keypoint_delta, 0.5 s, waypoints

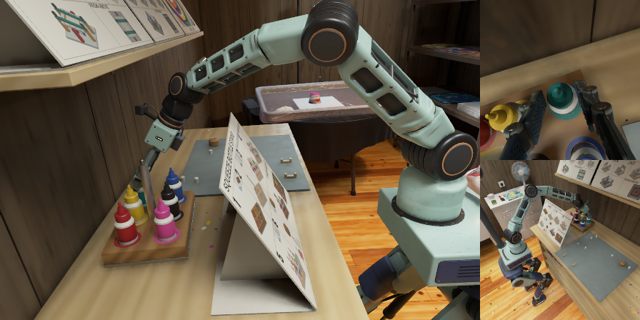R -296 374 777, -57 82 3, 5 0 100, 43. Base. Camera 1342, -3 40 92, 100 7 0

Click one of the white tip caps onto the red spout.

R508487501501501504500501495 B500500500
